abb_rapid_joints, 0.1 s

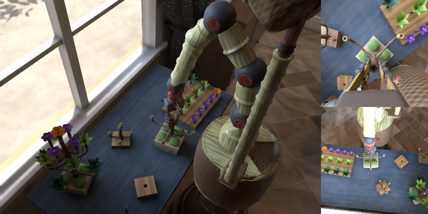R joints -2 9 24 133 1 14 36, 369 12 205, 0 0 -100, -58 -82 0, 26. Torso joints 256. Base. Camera -83 839 1390, 36 -56 -75, -82 -56 3
MoveAbsJ [-1.7,9.2,23.7,132.6,1.1,14.3,35.8], vmax, fine, tool0;
g_MoveTo 26.4;
Set_torso [256.4];
Set_base [0.0,0.0,0.0];

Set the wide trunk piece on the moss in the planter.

MoveAbsJ [-1.6,9.6,24.0,132.4,1.2,13.9,35.6], vmax, fine, tool0;
g_MoveTo 0.0;
Set_base [0.0,0.1,0.0];
